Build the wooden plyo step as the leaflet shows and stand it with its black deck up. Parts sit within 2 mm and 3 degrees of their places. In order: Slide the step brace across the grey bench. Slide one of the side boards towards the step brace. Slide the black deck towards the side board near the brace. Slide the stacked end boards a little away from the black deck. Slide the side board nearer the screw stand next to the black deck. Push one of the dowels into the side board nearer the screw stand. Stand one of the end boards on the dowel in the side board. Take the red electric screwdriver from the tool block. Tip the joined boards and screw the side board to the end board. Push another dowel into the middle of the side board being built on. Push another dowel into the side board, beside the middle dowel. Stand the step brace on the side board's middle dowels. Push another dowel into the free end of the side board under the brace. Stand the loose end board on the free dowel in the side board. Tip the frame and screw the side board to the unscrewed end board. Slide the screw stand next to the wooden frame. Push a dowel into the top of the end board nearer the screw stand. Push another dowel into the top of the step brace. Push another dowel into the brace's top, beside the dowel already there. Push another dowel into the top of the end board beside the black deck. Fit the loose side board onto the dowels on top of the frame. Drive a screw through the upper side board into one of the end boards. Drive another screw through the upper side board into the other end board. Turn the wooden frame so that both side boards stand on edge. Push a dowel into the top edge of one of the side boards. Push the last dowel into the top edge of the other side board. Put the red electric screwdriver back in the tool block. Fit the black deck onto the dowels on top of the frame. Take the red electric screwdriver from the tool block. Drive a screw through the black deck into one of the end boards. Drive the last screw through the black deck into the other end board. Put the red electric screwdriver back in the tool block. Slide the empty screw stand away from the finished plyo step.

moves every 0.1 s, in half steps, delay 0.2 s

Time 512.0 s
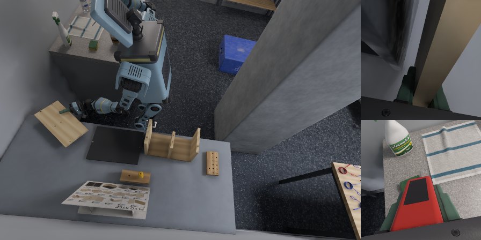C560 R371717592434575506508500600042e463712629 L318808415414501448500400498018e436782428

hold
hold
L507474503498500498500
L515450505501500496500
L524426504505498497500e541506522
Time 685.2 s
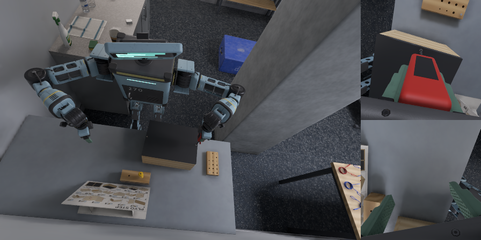C560 R401749353501600500465500594090e343696403 L568737356499600499494499400042e617698415

hold
L502528500
hold
hold
L502530498
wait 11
L502520500
L502510500
L502500500
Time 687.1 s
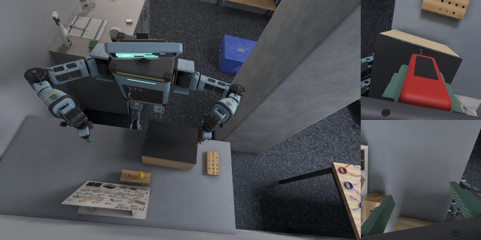C560 R401749353501600500465500594090e343696403 L568737356500600500495499400042e617698415

L500486500
L500464500
L500448500
L498452500
L498464500
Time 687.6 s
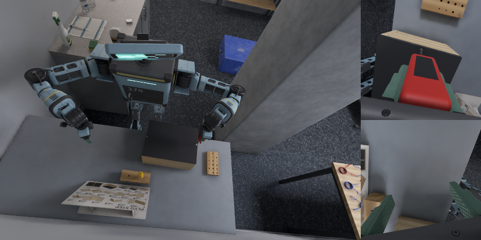C560 R401749353500600500465500594090e343695403 L569732356499600500492500400042e616696414

L500478500
hold
hold
hold
hold
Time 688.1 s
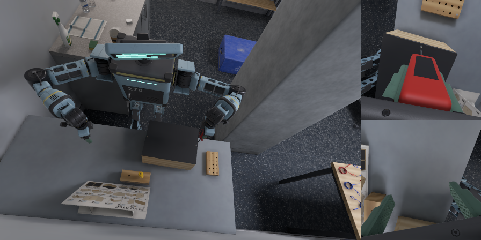C560 R401749353500600500465500594090e343695403 L569725357499600500492500400042e616695413

hold
L500502498
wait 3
L513516484
L529532467
L544548453e500506498
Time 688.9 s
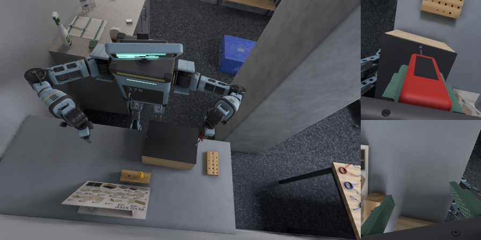C560 R401749353500600500465500594090e343695403 L569726356499600500492500400042e616695413

L551556445500500498500e498502491
L554560439
L557560438
L559562436
L559562436
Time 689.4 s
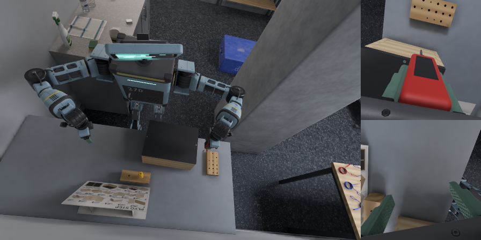C560 R401749353500600500465500594090e343696403 L582741341500600501492501400042e615697409

L559562436498500498500
L557562438
L547568446
L537570458
L521564476
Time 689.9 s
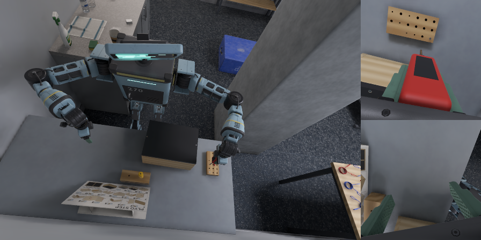C560 R401749353500600500465500594090e343696403 L596757325500600501492501400042e611700401

L508548491
L500524500
hold
L498498500
hold
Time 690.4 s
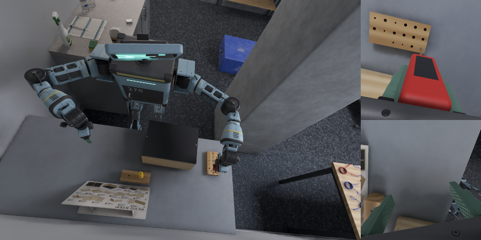C560 R401749353500600500465500594090e343696403 L601772320500600500492500400042e608704396

hold
hold
L500496500
hold
L500496502
hold
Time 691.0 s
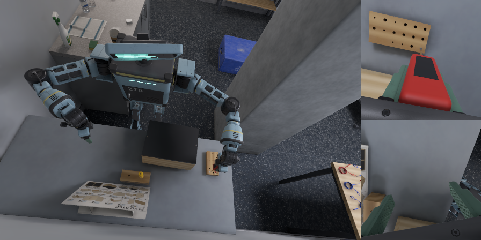C560 R401749353500600500465500594090e343696403 L601772319500600500492500400042e608704396

hold
hold
L498512500
L496524499
L496518499
hold
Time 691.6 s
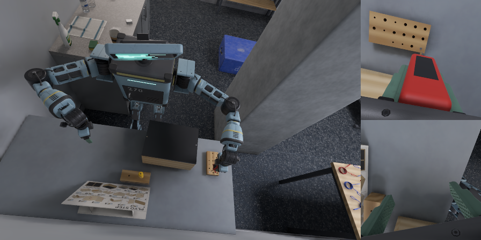C560 R401749353500600500465500594090e343696403 L601774320500600500492500400042e608705395

hold
L500498500
hold
L500504500
L500510502
L500512502
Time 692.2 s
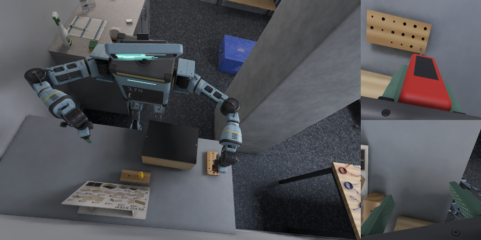C560 R401749353500600500465500594090e343696403 L601775319500600500492500400042e608705395

L500512500
L500512500
L500516502
L502516502
L502516502
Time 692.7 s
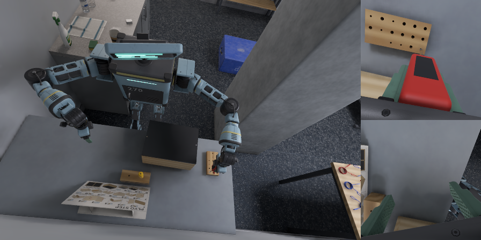C560 R401749353500600500465500594090e343696403 L601777320500600500492500400042e607706395

hold
hold
hold
hold
hold
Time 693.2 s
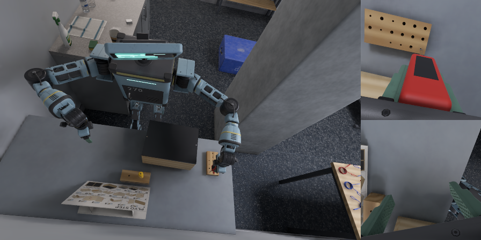C560 R401749353501600500465500594090e343696403 L600778320500600499492499400042e607706395

hold
hold
L502510500
L502502502
L502496502e500490500
